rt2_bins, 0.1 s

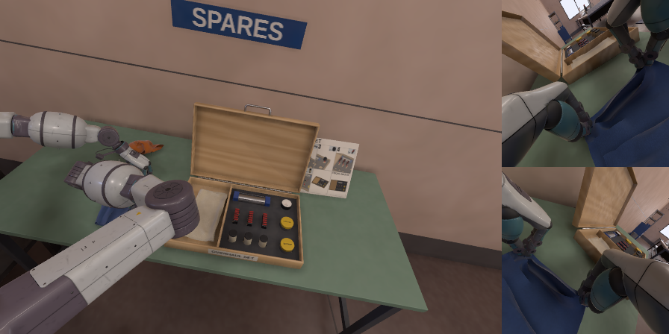R 634 109 63, 1 0 -100, 79 -61 1, 0, tips 20 47 153, 30 58 154, 8 58 153. L 780 237 25, 0 -1 -100, -48 88 -1, 0, tips 22 -52 153, 30 -64 155, 5 -58 153. Base. Camera 296 -562 928, 67 31 -67, 52 -84 13

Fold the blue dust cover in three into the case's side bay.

0 128 128 128 128 128 128 254 128 128 128 128 128 128 128 128 128 128 129 131 128 128 128 255 128 128 128 128 128 128 128 128 128 128 128 128
